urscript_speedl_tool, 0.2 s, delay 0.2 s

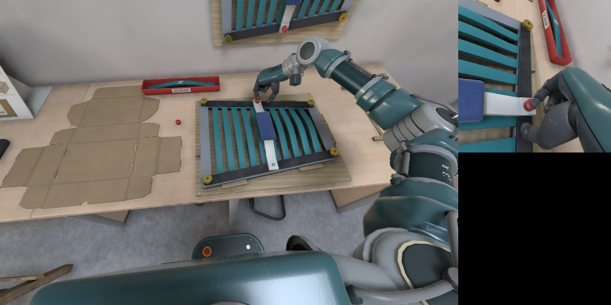R 131 473 510, -1 100 0, -91 -1 40, 15, tips 15 25 124, 16 67 125, 6 44 74, -10 40 66, -22 40 59. Base. Head -6 60. Camera 534, 0 87 50, 100 0 0

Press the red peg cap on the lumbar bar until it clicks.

speedl(in_tool([0.000, 0.000, 0.000, 0.00, 0.00, 0.00]), a=5)
rq_move(211)
set_thumb([0.000, 0.000, 0.000])
set_index([-0.002, 0.005, 0.002])
set_middle([0.000, 0.000, 0.000])
set_ring([0.000, 0.000, 0.000])
set_little([0.000, 0.000, 0.000])
set_base([0.000, 0.000, 0.00])
set_head([0.00, 0.00])
